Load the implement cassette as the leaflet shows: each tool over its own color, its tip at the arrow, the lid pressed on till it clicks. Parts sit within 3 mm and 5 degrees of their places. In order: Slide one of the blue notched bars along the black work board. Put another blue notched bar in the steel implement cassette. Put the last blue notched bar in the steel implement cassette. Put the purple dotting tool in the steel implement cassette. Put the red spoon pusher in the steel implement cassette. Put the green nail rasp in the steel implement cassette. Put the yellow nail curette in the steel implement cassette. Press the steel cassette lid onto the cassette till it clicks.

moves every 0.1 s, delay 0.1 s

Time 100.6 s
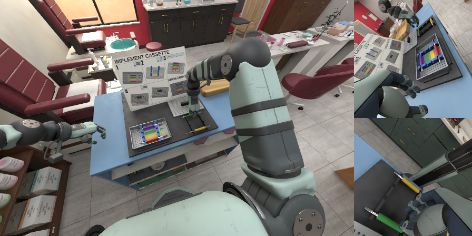C553 R526628358495596528516528405014t512526605i520552606m506552606r492534555e537533311 L419613305500600500437500423022t512478605i520443605m506443606r492466555e395523230

R510504505500487500500e488510503
R505502501500495500500
hold
R501500499500500500500
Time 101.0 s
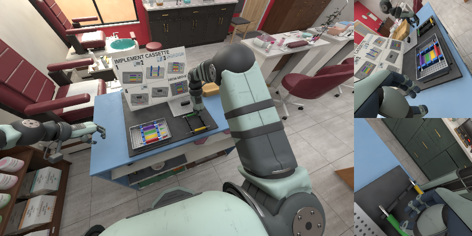C553 R529629360491596526532527409014t512526605i520552606m506552606r492534555e532536311 L419613305500600500437500423022t512478605i520443605m506443606r492466555e395523230

hold
hold
R498506500t500498500i500502500m500502500
R495514500
R493518500e493517507
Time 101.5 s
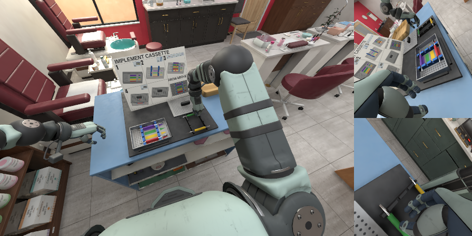C553 R528631361491596526533527409015t512525605i520553606m506553606r492534555e531537312 L419613305500600500437500423022t512478605i520443605m506443606r492466555e395523230

R493518501e492519507
R493517501e494519507
R494514500e496516506
R497508499500500501500e499510504
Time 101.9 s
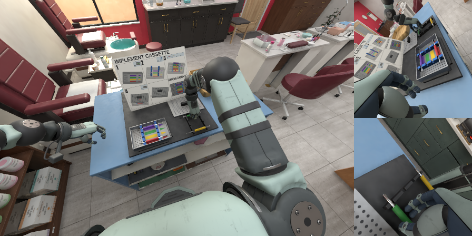C553 R525638361491596526532527409018t512524605i520554606m506554606r492534555e528544314 L419613305500600500437500423022t512478605i520443605m506443606r492466555e395523230

Re500505502
R502499499
hold
hold
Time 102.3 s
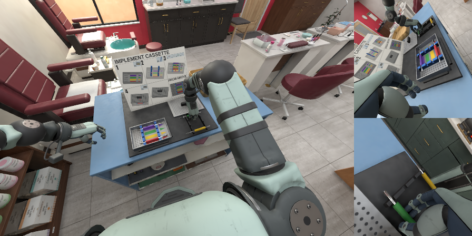C553 R524641361491596526532527409018t512524605i520554606m506554606r492534555e528546315 L419613305500600500437500423022t512478605i520443605m506443606r492466555e395523230

hold
Rt500505500i500494500m500496500
Rt500507500i500493500m500494500
Ri500492499
Rt500506499i499493499m500494499
Ri499496499m500498499
